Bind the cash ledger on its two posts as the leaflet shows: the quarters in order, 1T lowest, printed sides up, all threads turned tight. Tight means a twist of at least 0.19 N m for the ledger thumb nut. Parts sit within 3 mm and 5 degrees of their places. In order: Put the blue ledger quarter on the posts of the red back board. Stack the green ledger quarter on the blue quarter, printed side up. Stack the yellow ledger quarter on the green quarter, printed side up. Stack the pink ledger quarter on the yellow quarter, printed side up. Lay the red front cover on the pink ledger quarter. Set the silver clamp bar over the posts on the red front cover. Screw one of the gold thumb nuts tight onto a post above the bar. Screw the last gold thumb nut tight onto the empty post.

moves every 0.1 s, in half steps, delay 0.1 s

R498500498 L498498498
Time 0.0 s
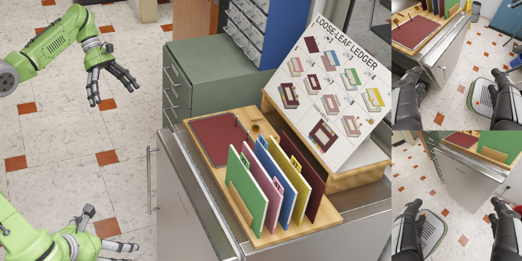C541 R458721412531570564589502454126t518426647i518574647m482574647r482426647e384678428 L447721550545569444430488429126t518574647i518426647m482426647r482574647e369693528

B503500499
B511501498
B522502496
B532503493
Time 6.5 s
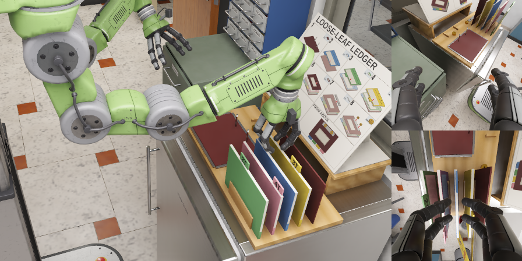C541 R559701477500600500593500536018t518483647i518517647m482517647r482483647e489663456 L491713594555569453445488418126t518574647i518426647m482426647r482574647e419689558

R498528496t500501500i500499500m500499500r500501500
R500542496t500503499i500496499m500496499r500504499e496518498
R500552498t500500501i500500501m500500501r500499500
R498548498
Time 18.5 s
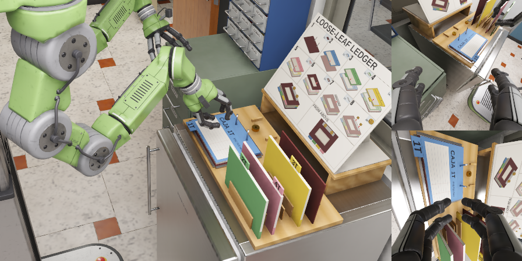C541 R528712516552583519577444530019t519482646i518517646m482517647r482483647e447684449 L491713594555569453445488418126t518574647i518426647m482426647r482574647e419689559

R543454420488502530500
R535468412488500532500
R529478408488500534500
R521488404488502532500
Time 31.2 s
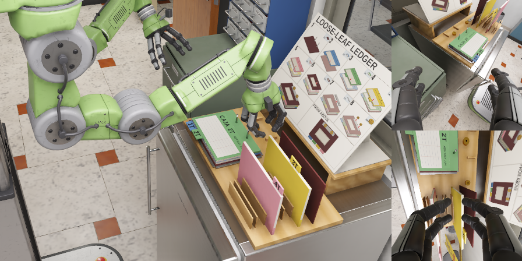C541 R558701488520597509591478535019t519483647i518518646m482517647r482482647e477664456 L491713594555569453445488417126t518574647i518426647m482426647r482574647e419689558

R561504419490500524500
R553504425490500522500
R547504436492500516500
R534502452494500510500
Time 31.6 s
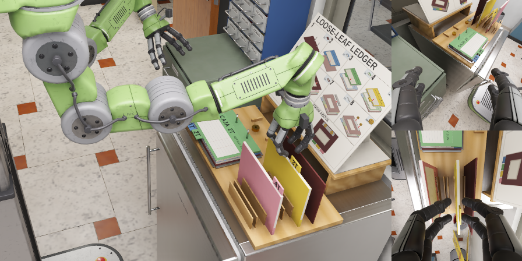C541 R570702472503600503593496536019t519483647i518518646m482517647r482482647e494654453 L491713594555569453445488417126t518574647i518426647m482426647r482574647e419689558

R518500470496502506500
R506500486498502502500
R500500496498500500500
hold
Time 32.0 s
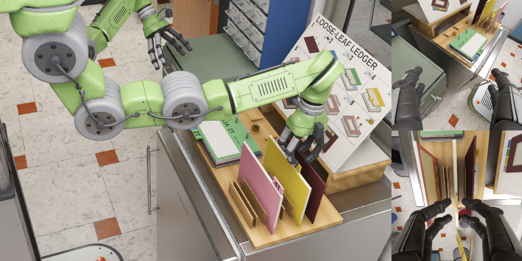C541 R573703468500600501593500536019t519483647i518518646m482517647r482482647e498652453 L491713593555569453445488417126t518574647i518426647m482426647r482574647e419689558

hold
hold
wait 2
R496500500
hold
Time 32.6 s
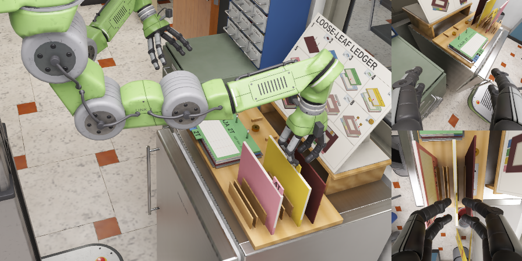C541 R573703468500600500593500536019t519483647i518518646m482517647r482482647e498652453 L491713594555569453445488418126t518574647i518426647m482426647r482574647e419689558

hold
hold
R498512498t500502499i500498499m500498499r500502499
R498530500t500506498i500492498m500492498r500508498e502520502
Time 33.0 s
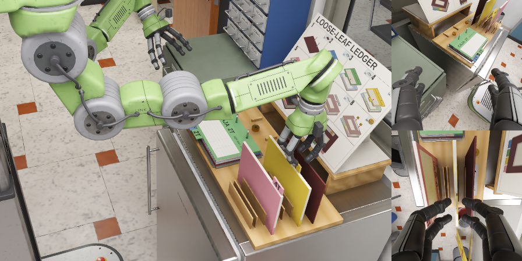C541 R573704468500600500593500536018t519483647i518517646m482517646r482483647e498652453 L491713594555569453445488418126t518574647i518426647m482426647r482574647e419689558

R498542500t500502500i500499500m500498500r500502500e502528502 Le502502502
R498544498t500505499i500493498m500493498r500508498
R498536498t500498501i500502501m500503501r500498501
R496528498i500502501
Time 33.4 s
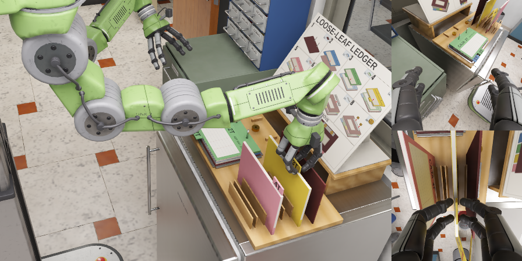C541 R573712468500600500593500536009t519488646i518512645m482512645r482488645e498657453 L491713594555569453445488418126t518574647i518426647m482426647r482574647e419689558

R496514500
hold
R498500498r500499500
Rt500503500i500498500m500498500r500503500
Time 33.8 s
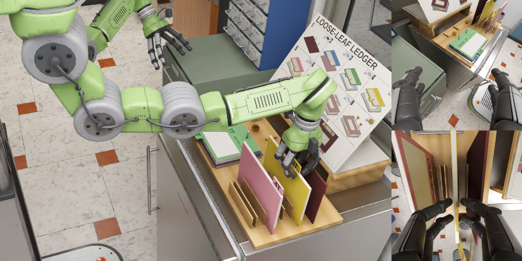C541 R573715468500600500593500536014t519485646i518515646m482515646r482485646e497659453 L491713594555569453445488418126t518574647i518426647m482426647r482574647e419689558

Rt500505500i500496500m500496500r500505500
hold
Rt500499500i500496500m500496500r500505500
Rt500498500i500496500m500496500r500505500
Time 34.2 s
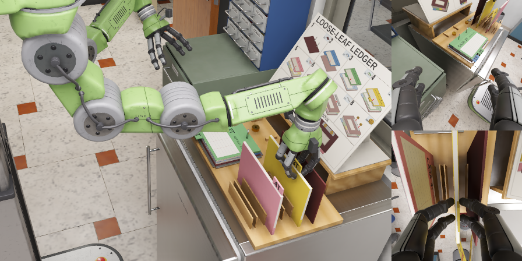C541 R573715468500600500593500536007t519489647i518512646m482512646r482489647e497659453 L491713594555569453445488418126t518574647i518426647m482426647r482574647e419689558

Ri500495500m500501500r500501500
Rt500506498i500493497m500493497r500508496
Rt500516493i500480489m500479489r500522488
Rt500524488i500469480m500468481r500534479
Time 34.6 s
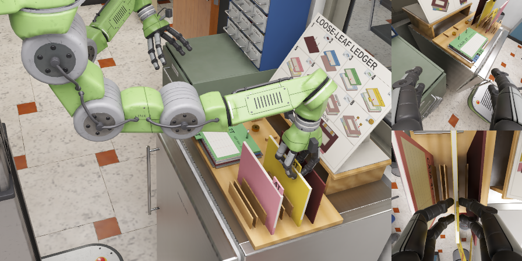C541 R573715468500600500593500536004t519489646i518510647m482510646r482490647e497659453 L491713594555569453445488418126t518574647i518426647m482426647r482574647e419689558

Rt500524487i500467478m500467479r500535477
Rr500534478
hold
hold
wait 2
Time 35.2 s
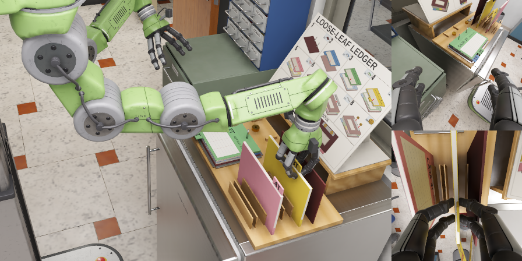C541 R573715468500600500593500536001t519491646i518509646m482509645r482492646e497659453 L491713594555569453445488418126t518574647i518426647m482426647r482574647e419689558

R498494498
hold
hold
hold
R498480500
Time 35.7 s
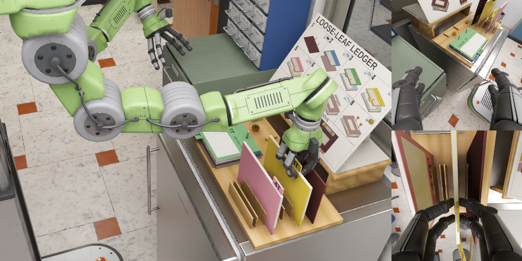C541 R573715468500600500593500536001t519491646i518509646m482509645r482492646e497659453 L491713594555569453445488418126t518574647i518426647m482426647r482574647e419689558

R498460500
R496434502
R492420510
R478430538500500498500
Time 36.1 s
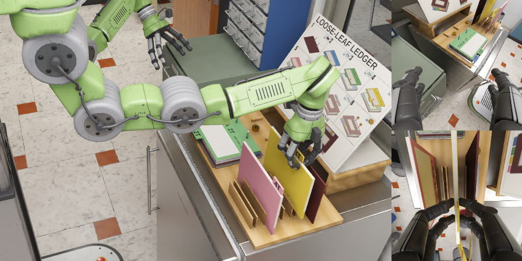C541 R573703469501600500593499536001t519491646i518509646m482509645r482492646e497653453 L491713593555569453445488418126t518574647i518426647m482426647r482574647e419689558

R465452568502500498500
R457474586502500498500
R453488596502500496500e474506538 Le502498502
R451494598502500496500
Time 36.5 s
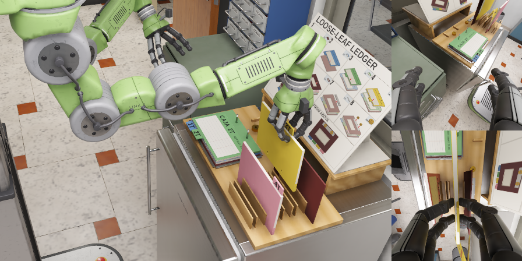C541 R566696484503600501593497536001t519491646i518509646m482509645r482492646e493650458 L491713594555569453445488418126t518574647i518426647m482426647r482574647e419689558

R453494596504500496500
R453496594504500496500
R453494592504500494500
R445496587506500488500
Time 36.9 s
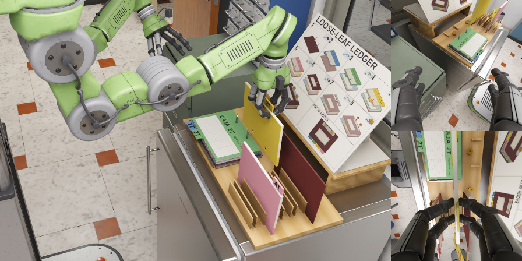C541 R555695509508600503593492536001t519491646i518509646m482509645r482492646e485652468 L491713594555569453445488418126t518574647i518426647m482426647r482574647e419689558

R441496575510500480500e448536515 Le502498502
R444500545512500474500
R450504515514500470500
R454510498514498466500
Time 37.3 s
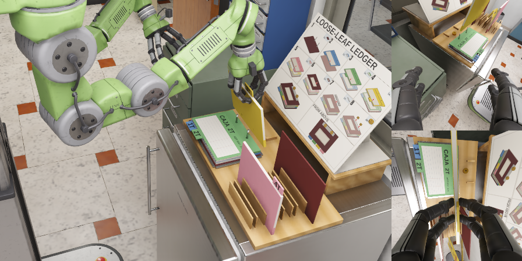C541 R545696521524597509591475534001t519491646i518509646m482509645r482492646e475658469 L491713594555569453445488418126t518574647i518426647m482426647r482574647e419689558

R458512494514500466500
R460516494514500466500
R462518494514500466500
R464520496514500466500
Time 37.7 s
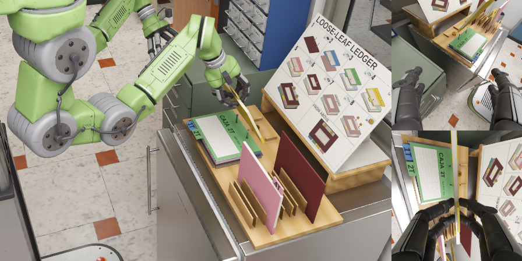C541 R535699520550584519579446530001t519491646i518509646m482509645r482492646e454674456 L491713594555569453445488418126t518574647i518426647m482426647r482574647e419689558

R464522496514500466500
R466526496514500466500
R468528496516500466500
R470530498516500464500
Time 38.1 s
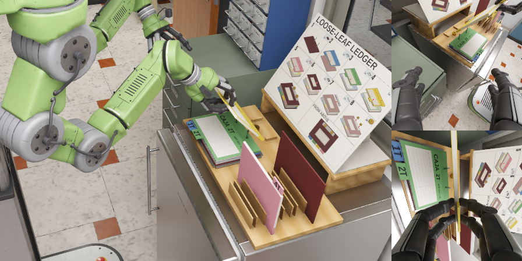C541 R529704520568569525565428525001t519491646i518509646m482509645r482492646e444681446 L491713594555569453445488418126t518574647i518426647m482426647r482574647e419689559

R472532498514500464500
R474534500514500464500
R478534502514500464500t500523486i500468479m500467479r500532479
R480536502514498464500
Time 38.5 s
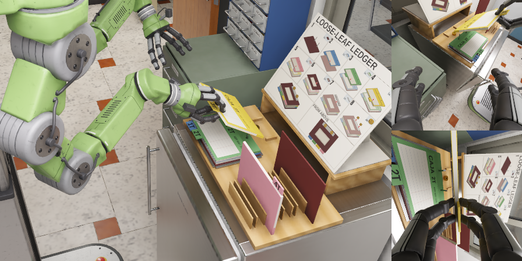C541 R524711521585543531540410515001t519491645i518509646m482509645r482492646e436687433 L491713594555569453445488418126t518574647i518426647m482426647r482574647e419689559

R482538504514498464500
R486538504514500464500
R488538504514500466500
R490544504514498470500
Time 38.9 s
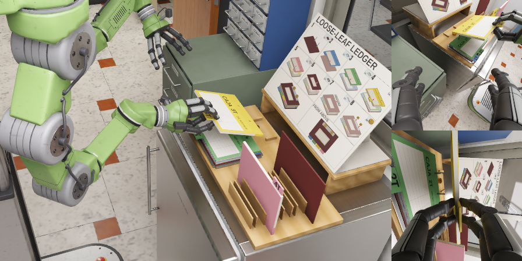C541 R521718522592520534519402508001t519492645i518509646m482509645r482492645e436691430 L491713594555569453445488418126t518574647i518426647m482426647r482574647e419689559

R494550502512498476500
R496544500508500484500
R498532498504500490500
R498516498502500494500
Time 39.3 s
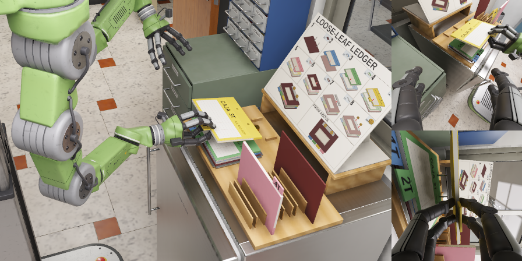C541 R520728523593504536504400501001t519492645i518509646m482510645r482492645e437695433 L491713594555569453445488417126t518574647i518426647m482426647r482574647e419689558

hold
hold
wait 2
R500498498t500522487i500467479m500466478r500531481
R502500496
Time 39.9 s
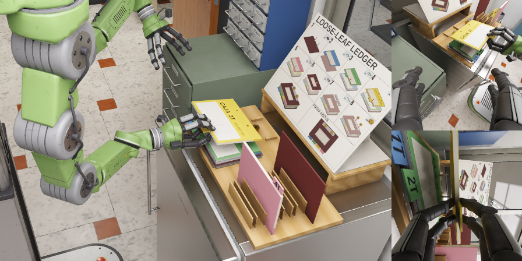C541 R520729523593502536502400501001t519492645i518509646m482510645r482492645e438696435 L491713594555569453445488418126t518574647i518426647m482426647r482574647e419689558

hold
hold
hold
R500506500504498498500
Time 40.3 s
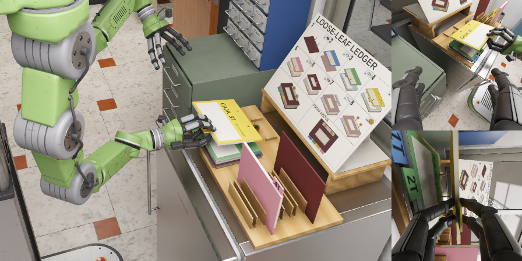C541 R521730523593502536502400501001t519492645i518509646m482510645r482492645e438696435 L491713594555569453445488418126t518574647i518426647m482426647r482574647e419689559

R504514500504498496500
R504518500
R500514500502500498500
R498514498500500502500
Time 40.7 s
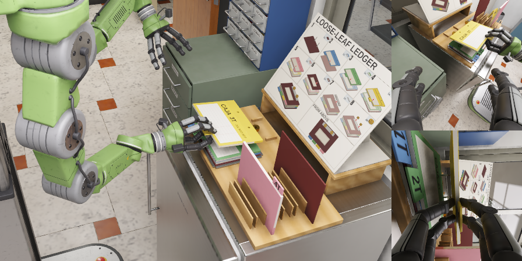C541 R521732524593500537501400499001t519492645i518509646m482510645r482492645e438697437 L491713594555569453445488418126t518574647i518426647m482426647r482574647e419689558

R498510498500500504500
R500508498498500506500
R500506498498500508500
hold
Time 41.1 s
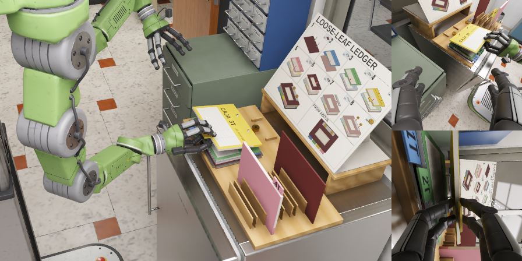C541 R521736524593504537504400501001t519492645i518509646m482510645r482492645e438697437 L491713594555569453445488418126t518574647i518426647m482426647r482574647e419689558

hold
hold
R500496498496500508500t500512494i500482491m500481490r500517492
R502494498494500516500t500499500i500499500m500499500r500501500
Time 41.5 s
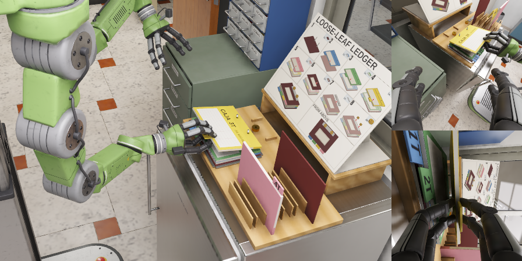C541 R521736524593506536506400501001t519492645i518509646m482510645r482492645e438697437 L491713594555569453445488418126t518574647i518426647m482426647r482574647e419689559

R504494498492500524500i500501500m500501500r500499500
R506496500488500530500t500499500i500501500m500501500r500499500
R508498500486500534500t500499500i500502500m500502500r500499500
R510500502486500534500t500498500i500502500m500502500r500498500
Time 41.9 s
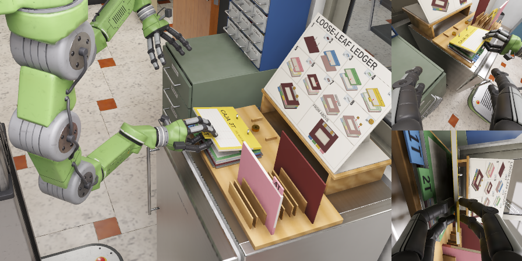C541 R522736524589528535526404509006t519489646i518511646m482512646r482489646e437694435 L491713594555569453445488418126t518574647i518426647m482426647r482574647e419689559

R506502500488500534500t500495500i500506500m500505500r500494500
R498502498488500534500t500494500r500492500
R488502494488500530500t500493501r500493500
R478500492490500524500r500495500
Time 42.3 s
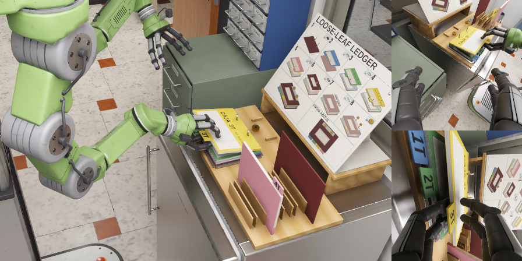C541 R523737524579552532549415518018t519482646i518516646m482516646r482483646e438691437 L491713594555569453445488418126t518574647i518426647m482426647r482574647e419689559

R468498488494500516500t500497500r500498500
R462496484496500510500t500503499i500495499m500496499r500505499
R462486482498500508500t500510497i500488496m500489496r500514496
R468476484498500506500t500516494i500480491m500481492r500522491
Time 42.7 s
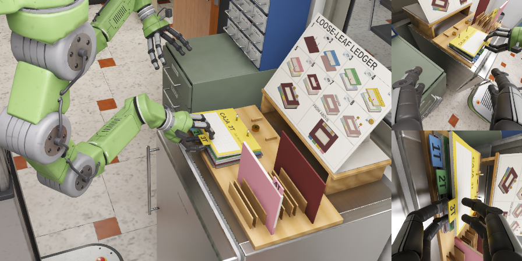C541 R515737521573562529558422521019t519480646i518515646m482515646r482481646e436689433 L491713594555569453445488418126t518574647i518426647m482426647r482574647e419689559

R482484490t500516494i500480490m500480491r500523490
R494496496t500495503i500511504m500510504r500491504
Rr500489505
Rt500492503
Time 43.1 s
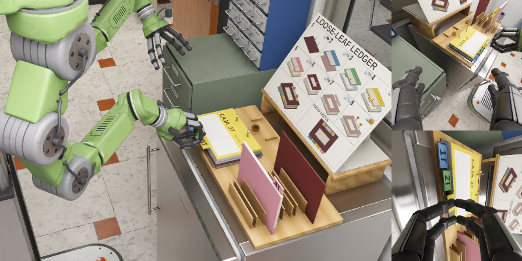C541 R512735520571564529560423522000t519491643i518504641m482506642r482493643e436688432 L491713594555569453445488418126t518574647i518426647m482426647r482574647e419689559

R500496498
R506486494498500504500
R518472490496500508500
R532454488496500512500
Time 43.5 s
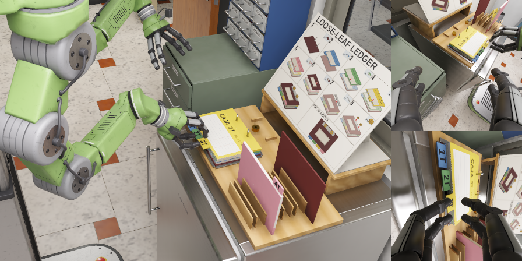C541 R513733520570566528561424523019t519483646i518517647m482517647r482483647e436687433 L491713594555569453445488418126t518574647i518426647m482426647r482574647e419689559

R542438484494500518500
R552426477490500522500
R558422473488500524500
R560424465488502526500
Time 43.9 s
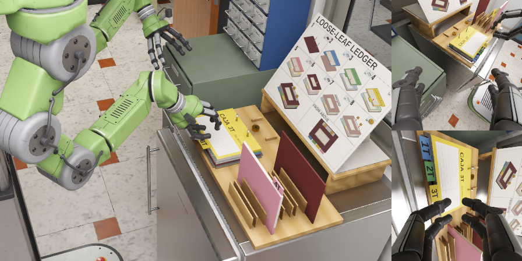C541 R522721516562574525570433526019t519483646i518518647m482517647r482483647e438685438 L491713594555569453445488418126t518574647i518426647m482426647r482574647e419689559

R560430455486502530500
R557440445486500532500
R555450437486500532500
R551462427486502532500
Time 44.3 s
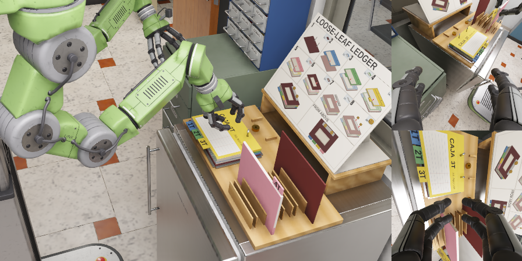C541 R536706505541589517584455532019t519483646i518518647m482517647r482483647e454675451 L491713594555569453445488418126t518574647i518426647m482426647r482574647e419689558

R545472422486502532500
R539484418486500532500
R535492416486500532500
R531498420488500530500
